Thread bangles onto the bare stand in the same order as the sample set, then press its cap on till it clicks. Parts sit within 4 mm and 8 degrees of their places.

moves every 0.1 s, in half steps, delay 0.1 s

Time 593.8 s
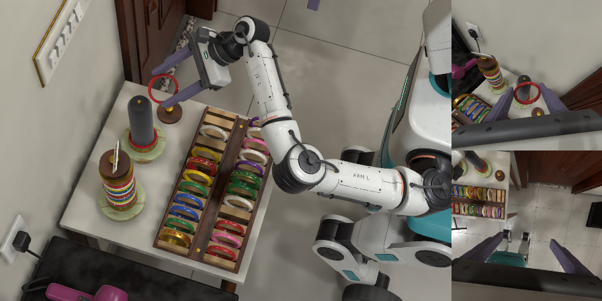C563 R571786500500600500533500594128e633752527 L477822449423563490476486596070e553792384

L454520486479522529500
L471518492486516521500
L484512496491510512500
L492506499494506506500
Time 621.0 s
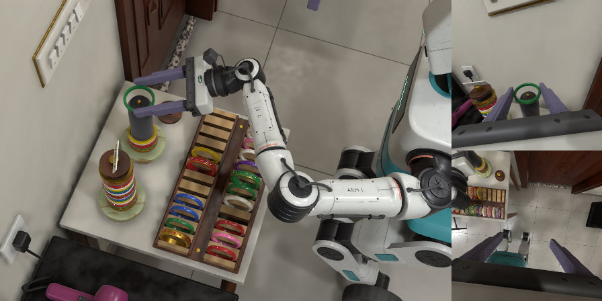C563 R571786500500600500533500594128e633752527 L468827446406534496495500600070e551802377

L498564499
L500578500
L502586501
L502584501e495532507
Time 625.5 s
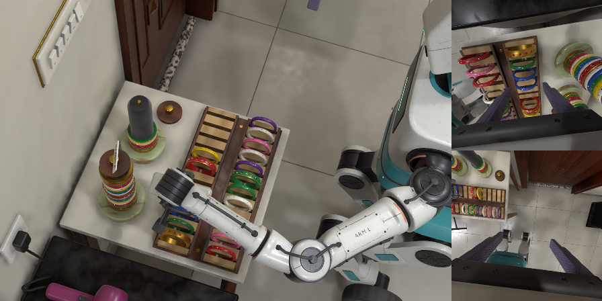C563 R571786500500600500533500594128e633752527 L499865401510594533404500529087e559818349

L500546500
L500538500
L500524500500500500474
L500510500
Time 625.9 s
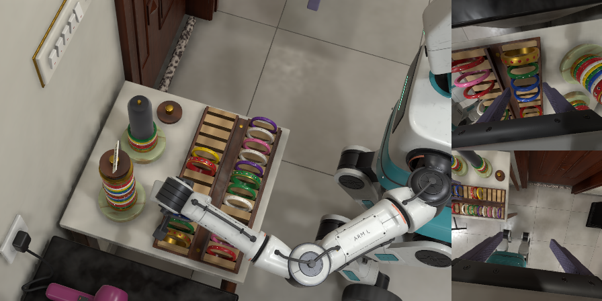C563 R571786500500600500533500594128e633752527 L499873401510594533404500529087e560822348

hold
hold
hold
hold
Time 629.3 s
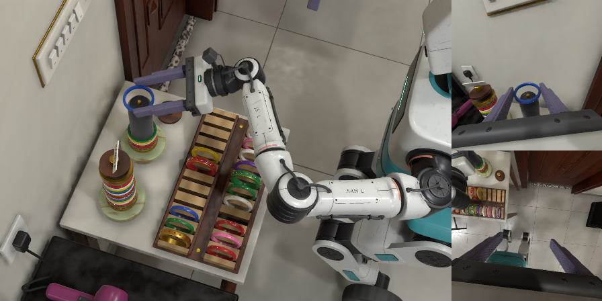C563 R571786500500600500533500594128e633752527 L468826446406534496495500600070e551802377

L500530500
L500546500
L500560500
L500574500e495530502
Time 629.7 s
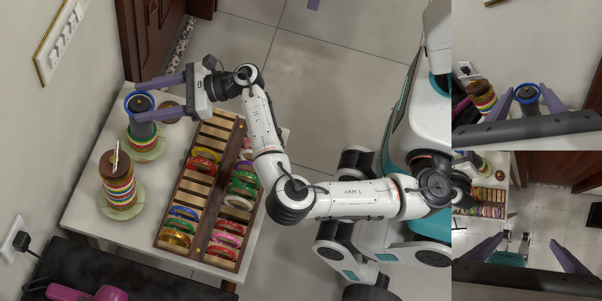C563 R571786500500600500533500594128e633752527 L468835446406534496495500600070e550806377

L500582500e495528509
L500580500
L500570500
L500558500
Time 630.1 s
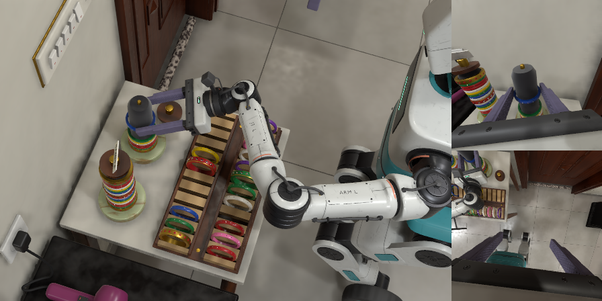C563 R571786500500600500533500594128e633752527 L468852446406534495495500600070e549813378

L500546500
L500530500
L500518500500500500517
hold
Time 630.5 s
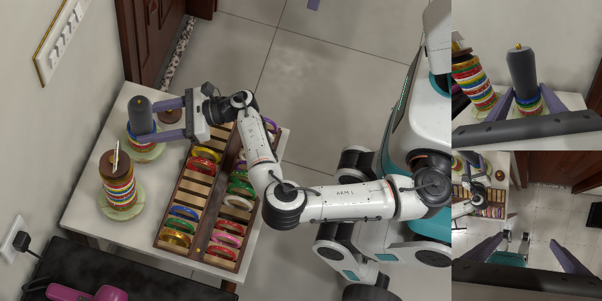C563 R571786500500600500533500594128e633752527 L467859446406534495495500600070e549817379

hold
hold
L500502500500500500500
L500500500
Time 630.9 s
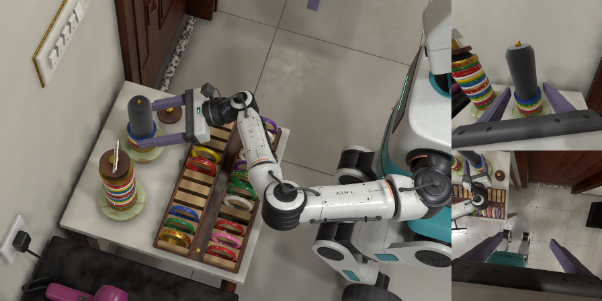C563 R571786500500600500533500594128e633752527 L468859446406534495495500600087e549817379

hold
hold
L516494502505494493500
L533488501511488483500
L546482502518482474500
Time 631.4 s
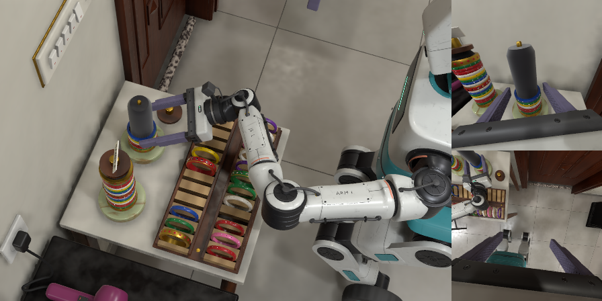C563 R571786500500600500533500594128e633752527 L471858446409540493491497600087e549816379

L556482499522478468500
L564482493527474465500
L571482487531472462500
L574484482532470458500
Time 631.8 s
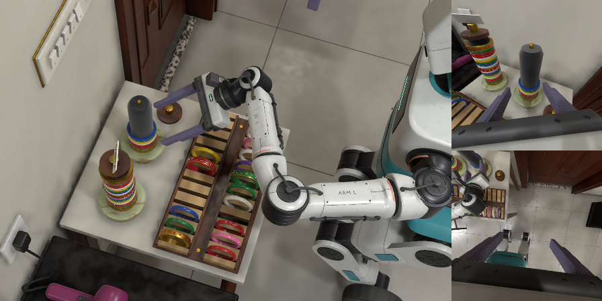C563 R571786500500600500533500594128e633752527 L485854445424564488470482594087e549812379

L580486478532468458500e504482484
L586492474532468458500
L590496473532468458500
L592504474533468456500e509498458
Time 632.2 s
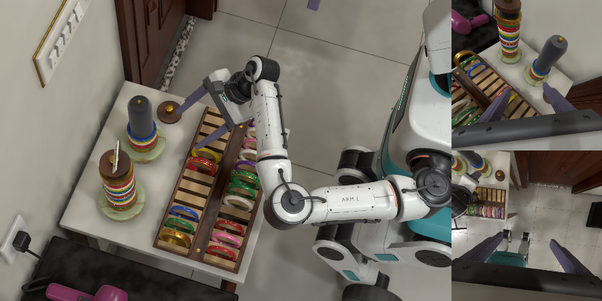C563 R571786500500600500533500594128e633752527 L503852440449586492443474578087e550810373

L592508474533468456500e513496447
L591514478533468455500e515504446
L590522479533468455500
L585524482533468455500
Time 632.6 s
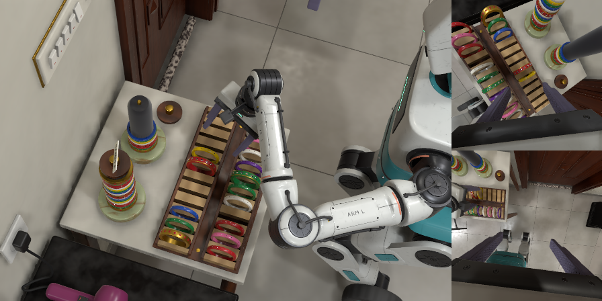C563 R571786500500600500533500594128e633753526 L523855435479598507420479556087e554812361

L576526485533468456500
L559526489529472460500
L545524493523478466500
L529516496517484476500
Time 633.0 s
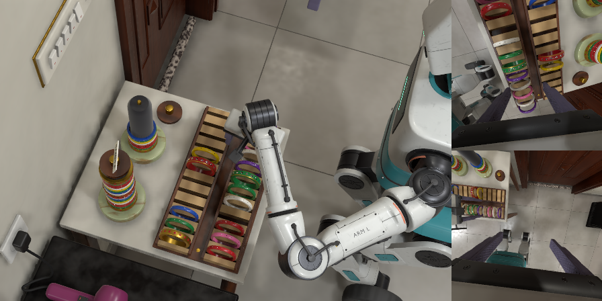C563 R571786500500600500533500594128e633753526 L537860433504596526406494535087e559819349

L516510497512490485500
L506504500507494492500
L502504501502498494500
L500502500
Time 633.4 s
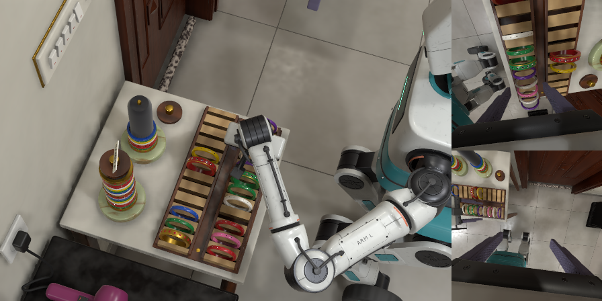C563 R571786500500600500533500594128e633753526 L539861432510594532405500530087e561821345

hold
hold
hold
L500518500
L499538497
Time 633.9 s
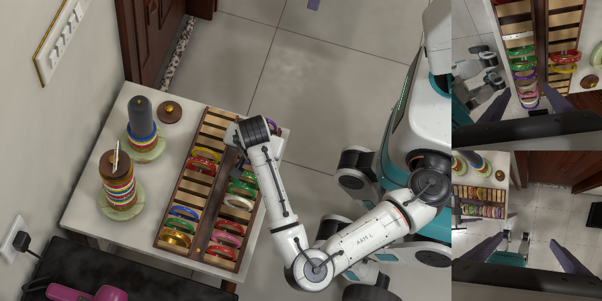C563 R571786500500600500533500594128e633752526 L539863432510594532405500530087e561822345

L499548497502498501500
L501548498
L500536500500500500500
L500522500500500500474
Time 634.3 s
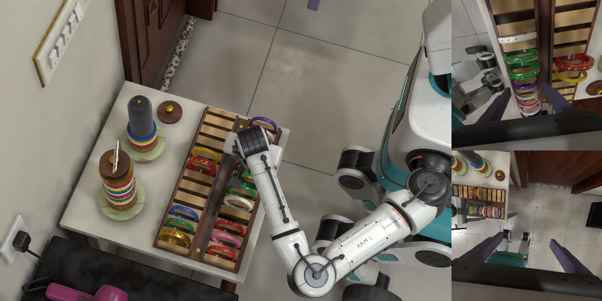C563 R571786500500600500533500594128e633753526 L539872432510594533404500529087e563825343

L500510500500500500500
L500504500
hold
hold
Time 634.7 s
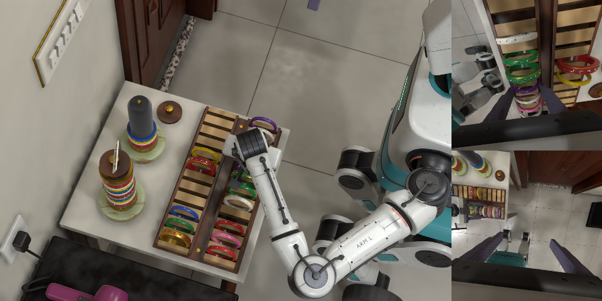C563 R571786500500600500533500594128e633752526 L539873432510594533404500529070e563826343

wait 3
L500482500
L500462500
L497450503494504506500e489474513
Re501496503 L492448505489510513500e480468527
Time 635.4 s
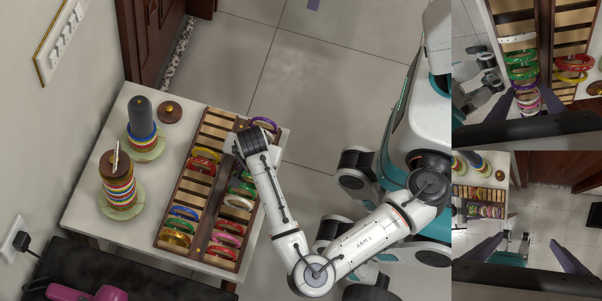C563 R571786500500600500533500594128e633752527 L539868432510594532405500530070e562823345

L483448507484514522500e474462537
L475446506480518527500e473464546
L463438508477520530500
L452438508475522534500
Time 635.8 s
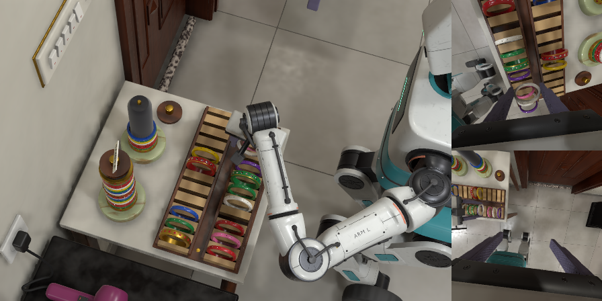C563 R571786500500600500533500594128e633752527 L534856433496598519410489542070e556815355

L442438509472526537500e485430552
L431434509469528538500e496412547
L422430510471528539500e499422549
L415432512471528540500e502436547
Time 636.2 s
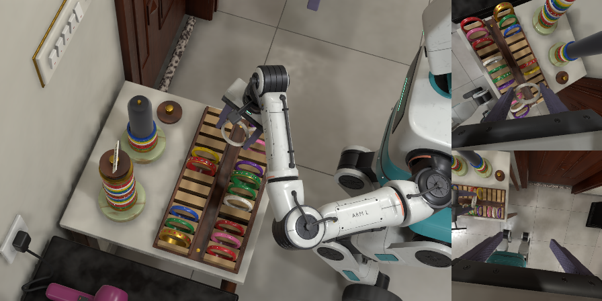C563 R571786500500600500533500594128e633752526 L521842436472596501425477562070e554799366

L408438514468528542500e506444543
L405442517468530542500e507456541
L402448518469530544500e503474533
L402456518469530546500e500488523
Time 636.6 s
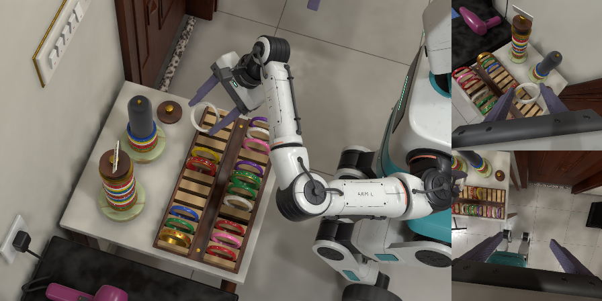C563 R571786500500600500533500594128e633752527 L501828439444582489448476582070e555789375

L404466519469530544500e499496515
L408476518469532544500e495510509
L415490518470530542500e492524499
L425506520472528537500
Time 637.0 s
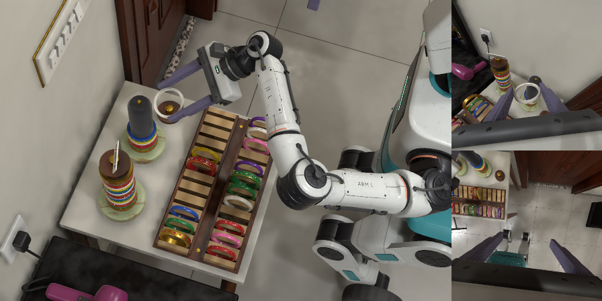C563 R571786500500600500533500594128e633752527 L480821442418556487475485596070e554790378

L443516518477524528500
L460520516484520522500
L475520510489514513500
L485516505493508508500
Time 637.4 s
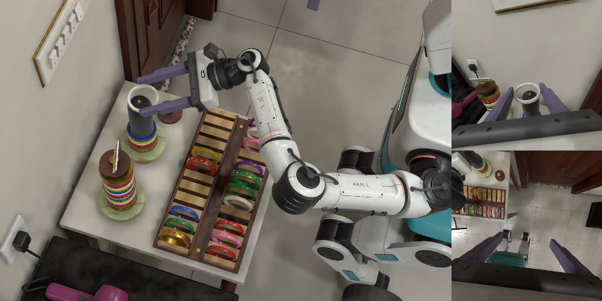C563 R571786500500600500533500594128e633752526 L469824445407537494492498600070e553795378

L493508502496504505500
hold
L500502500
hold
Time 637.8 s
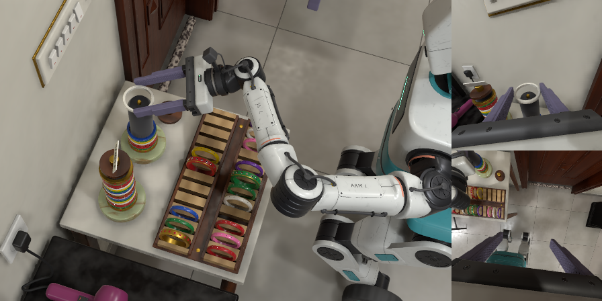C563 R571786500500600500533500594128e633752526 L468825446406534495495500600070e552795377

hold
L500512500
L500528500500502500500
L500544500
L500556500
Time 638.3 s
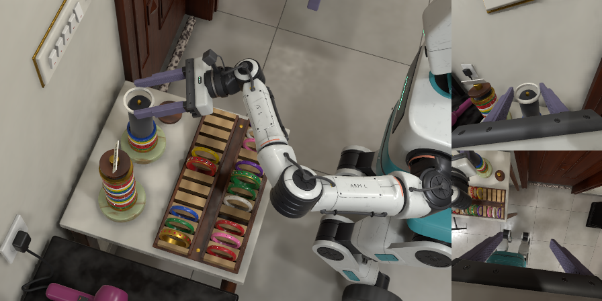C563 R571786500500600500533500594128e633752526 L468830446406534496495500600070e552798377

L500570500
L500576500
L500574500e492532510
L499566502e494526511
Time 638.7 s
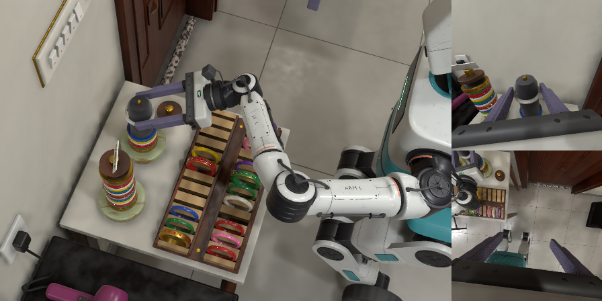C563 R571786500500600500533500594128e633752527 L468845446406534496495500600070e550805378

L500554500e495524507
L502544501e497518509
L500530500e498514506
L500518500500500500517
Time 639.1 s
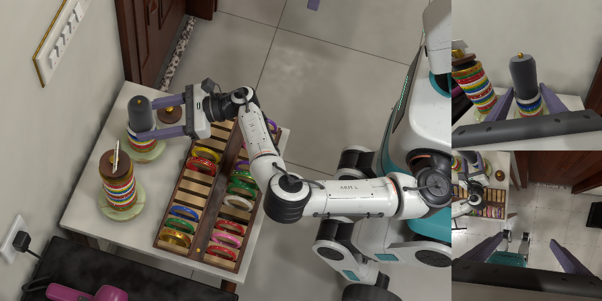C563 R571786500500600500533500594128e633752527 L468856446406534496496500600070e549810380

hold
hold
hold
hold
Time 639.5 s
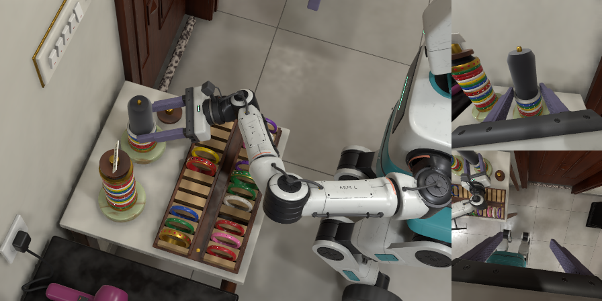C563 R571786500500600500533500594128e633752526 L468857446406534496495500600084e549810380

L500500500
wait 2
L515494501505496491504
L531490503511490483500
L540484502517484476500
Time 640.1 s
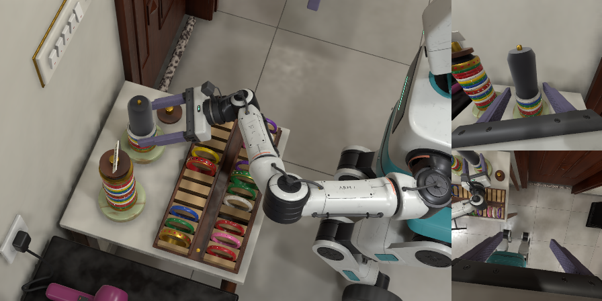C563 R571786500500600500533500594128e633752526 L470857446408539495493497600087e549809380

L546484502522480470500
L548484496526476465500
L551484489527474461500
L551486478529472460500
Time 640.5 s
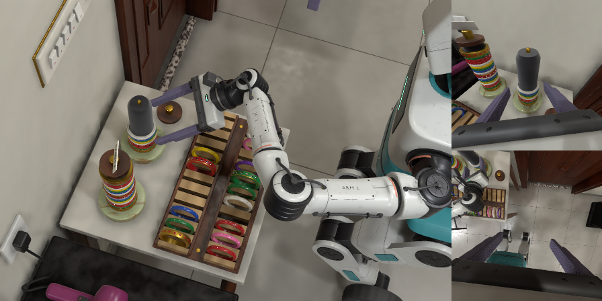C563 R571786500500600500533500594128e633752526 L480853446421560490475484596091e550805379

L547490470531470460500
L543494464532468458500
L541498462532468458500
L540506459532468458500e507500462
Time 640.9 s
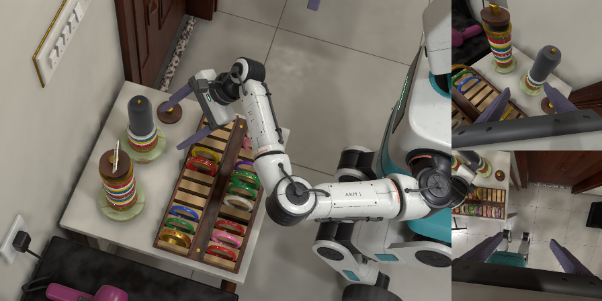C563 R571786500500600500533500594128e633752526 L490851439446583492448474582091e551804373

L540512459532466458500
L539516463532468458500
L536522464531468456500
L532526469531468456500
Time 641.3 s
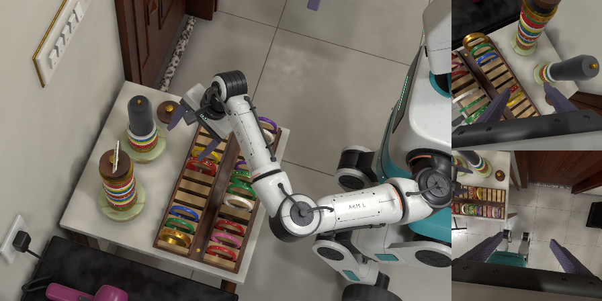C563 R571786500500600500533500594128e633752527 L499854431475597505423477560091e553807364

L530526475532470458500
L526524482529474461500
L520520486525476466500
L513514494518482474500
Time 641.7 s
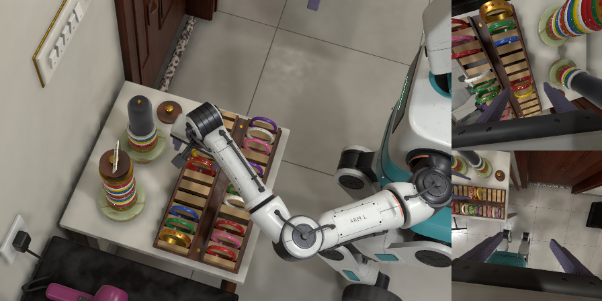C563 R571786500500600500533500594128e633752527 L505859426502597524408492537091e555814357

L508508496512490485500
L504502499507496492500
L500500500503496497500
L500502500
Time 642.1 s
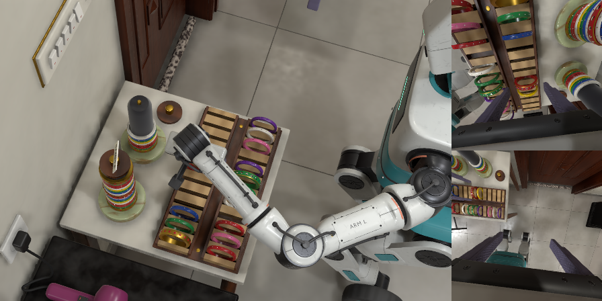C563 R571786500500600500533500594128e633752527 L507860425510594533405500530091e555816356

hold
hold
hold
L501518498
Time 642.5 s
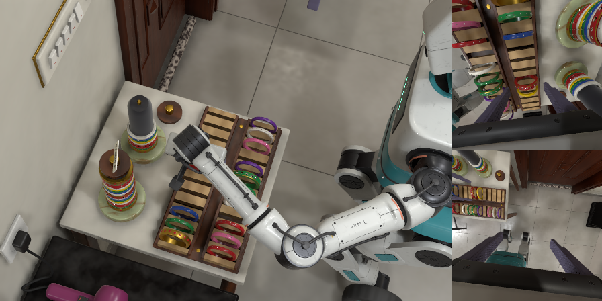C563 R571786500500600500533500594128e633752527 L507861425510594533404500529091e556816356

L501538498
L499550497e499514496
L500548500501502498500e501514498
L500536500e501508498
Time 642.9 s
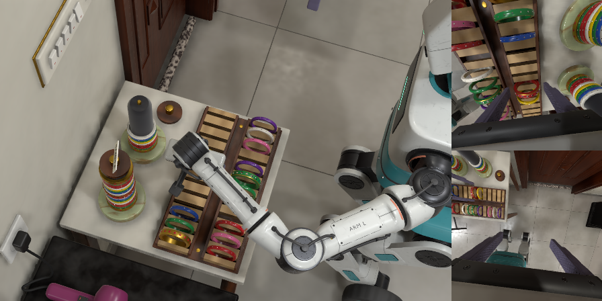C563 R571786500500600500533500594128e633752527 L507870425510594533405500530091e556819354

L500522500500500500474e501504498
L500510500e501502498
Le500506500
hold
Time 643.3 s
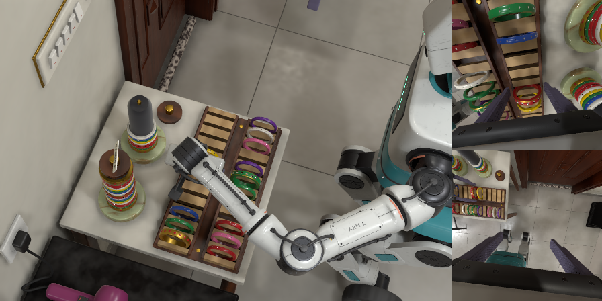C563 R571786500500600500533500594128e633752527 L507873425510594533405500530075e556820354

hold
hold
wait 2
L499480502
L499460502499502502500
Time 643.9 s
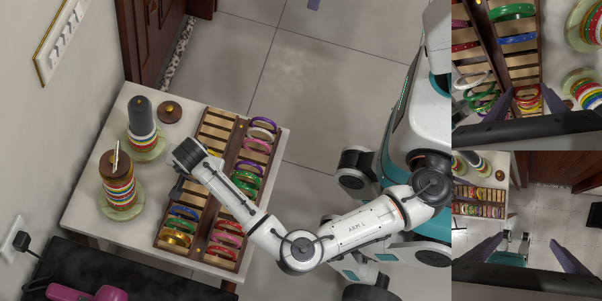C563 R571786500500600500533500594128e633752527 L507872425510594533405500530074e556820354

L497452501491508512500
L493454502482514521500
L490454503477520530500
L488450504473526533500
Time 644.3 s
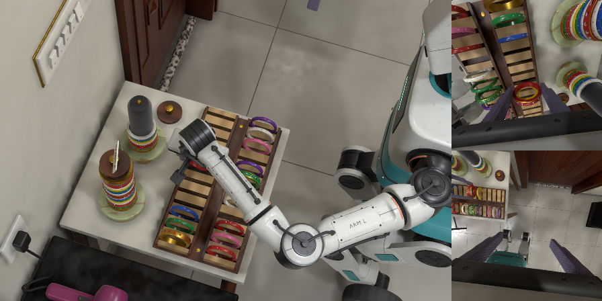C563 R571786500500600500533500594128e633752527 L505862425499598522409491540074e555814357

L483442507472528537500
L480436510471526539500e494454528
L474432512469526538500e497448531
L469426514472526537500
